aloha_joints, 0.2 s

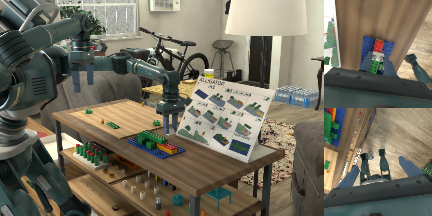R joints 124 39 -89 115 -56 98 -100, 331 -120 327, 0 0 -100, 0 -100 0, 110. L joints 91 10 -100 50 -82 84 -2, 600 91 104, -1 0 -100, -65 -76 1, 30. Torso joints 384. Base. Camera 825 -1292 590, -18 95 -27, 98 18 -1
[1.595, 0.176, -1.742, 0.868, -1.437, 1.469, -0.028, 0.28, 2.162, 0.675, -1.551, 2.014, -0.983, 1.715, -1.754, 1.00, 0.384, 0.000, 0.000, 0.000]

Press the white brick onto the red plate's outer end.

[1.557, 0.095, -1.746, 0.736, -1.448, 1.446, -0.076, 0.00, 2.162, 0.674, -1.550, 2.014, -0.982, 1.714, -1.753, 1.00, 0.384, 0.000, 0.000, 0.000]
